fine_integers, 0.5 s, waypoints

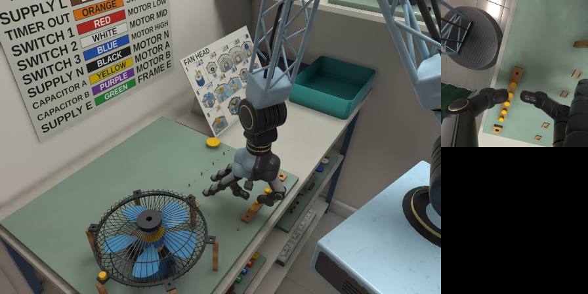R 443 113 72, 0 0 -100, 85 53 0, 20, tips 0 -23 158, 30 123 159, 0 20 160, -30 123 158. Base. Camera -1 584 763, 61 -49 -63, -61 -79 2
44282,11348,7193,-15190,-27467,58,2008,0,-2290,15838,3034,12261,15892,0,2047,16035,-3034,12315,15845,0,0,0

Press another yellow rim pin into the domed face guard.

44253,11426,6235,-15221,-27471,-34,1977,0,-2324,15848,3034,12503,15660,0,2039,16042,-3034,12508,15678,27,13,0
